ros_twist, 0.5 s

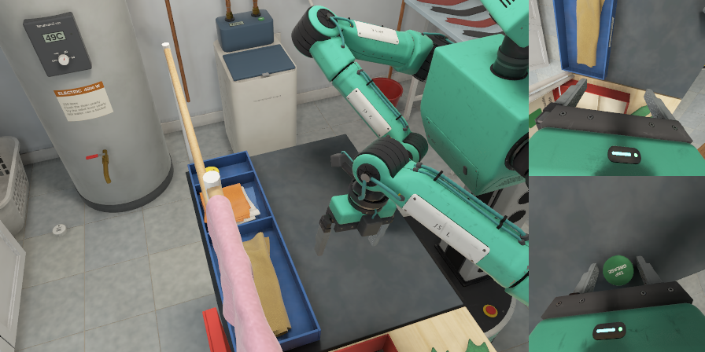R 371 19 24, 33 -10 -94, -26 -96 1, 72. L 564 250 235, 18 0 -98, -98 0 -18, 108. Base. Camera 828 675 923, -17 -68 -71, -96 29 -5

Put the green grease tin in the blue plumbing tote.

right_twist: {linear: {x: -0.001, y: 0.001, z: 0.000}, angular: {x: 0.00, y: 0.00, z: 0.00}}
right_gripper: {position: 0.060}
left_twist: {linear: {x: 0.000, y: 0.000, z: 0.000}, angular: {x: 0.00, y: 0.00, z: 0.00}}
left_gripper: {position: 0.108}
cmd_vel: {linear: {x: 0.000, y: 0.000}, angular: {z: 0.000}}
